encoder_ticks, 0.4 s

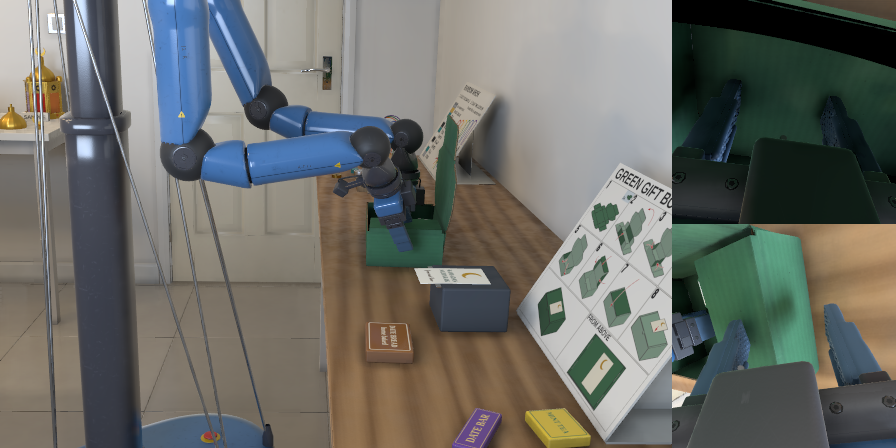R joints 5 -7 106 27 -77 8, 480 -149 879, 40 41 -82, -13 -86 -50, 65. L joints -24 20 69 0 -89 16, 510 20 815, 0 0 -100, -14 -99 0, 69. Torso joints 745. Base. Camera 170 -1616 1304, 11 96 -27, 99 -11 2
2102,1972,3257,2358,1171,2144,65,1769,2271,2838,2047,1036,2234,69,745,0,0,2048

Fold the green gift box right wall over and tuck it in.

2000,1966,3287,2235,1208,2242,49,1768,2273,2818,2045,1053,2238,70,744,0,0,2048
